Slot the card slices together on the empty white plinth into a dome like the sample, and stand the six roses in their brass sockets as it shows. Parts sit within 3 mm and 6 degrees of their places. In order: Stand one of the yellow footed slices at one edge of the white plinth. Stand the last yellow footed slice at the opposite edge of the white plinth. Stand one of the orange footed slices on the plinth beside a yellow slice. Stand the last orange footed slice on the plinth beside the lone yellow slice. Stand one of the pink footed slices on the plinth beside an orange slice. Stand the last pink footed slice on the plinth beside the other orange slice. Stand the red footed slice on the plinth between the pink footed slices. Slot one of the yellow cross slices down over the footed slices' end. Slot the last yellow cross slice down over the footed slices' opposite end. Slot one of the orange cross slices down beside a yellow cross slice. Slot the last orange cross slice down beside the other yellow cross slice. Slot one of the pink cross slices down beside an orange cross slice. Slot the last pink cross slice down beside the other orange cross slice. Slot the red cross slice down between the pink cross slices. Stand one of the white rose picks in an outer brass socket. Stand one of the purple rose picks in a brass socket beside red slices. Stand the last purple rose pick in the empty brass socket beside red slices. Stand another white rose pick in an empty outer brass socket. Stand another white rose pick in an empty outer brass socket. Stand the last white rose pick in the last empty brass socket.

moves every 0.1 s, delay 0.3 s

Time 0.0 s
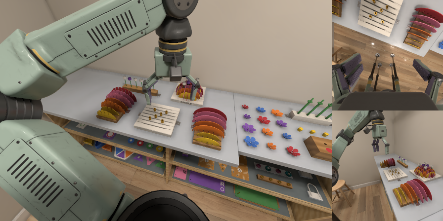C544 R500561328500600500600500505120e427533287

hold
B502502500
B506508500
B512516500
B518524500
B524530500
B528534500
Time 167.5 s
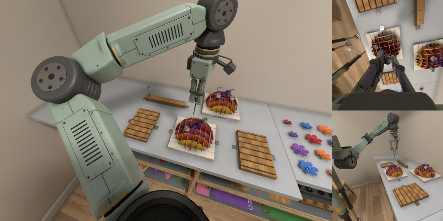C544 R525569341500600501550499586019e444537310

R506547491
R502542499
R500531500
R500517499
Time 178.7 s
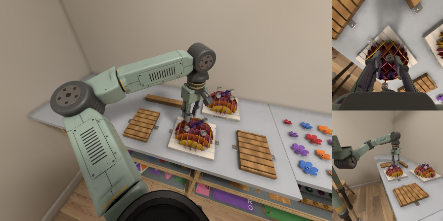C544 R523598347500600500587500550033e440554315

R505465491
R510462482500500500521
R516466473
R519471467
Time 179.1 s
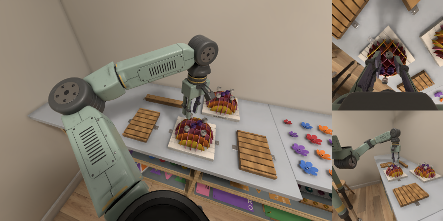C544 R523591346500600500587500550033e441552314

R517480471
R512487480
R506494490
hold
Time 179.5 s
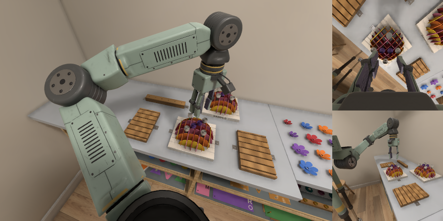C544 R530577335500600501587499550052e445543314

hold
hold
R500500500
hold
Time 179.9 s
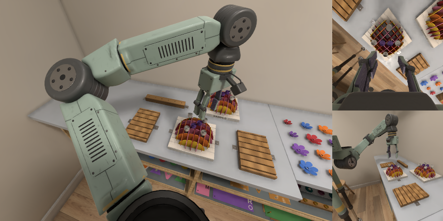C544 R532575331500600500587500550054e447539314

hold
hold
hold
hold
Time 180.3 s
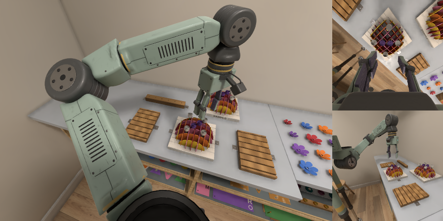C544 R532575331500600500587500550054e447540314

hold
hold
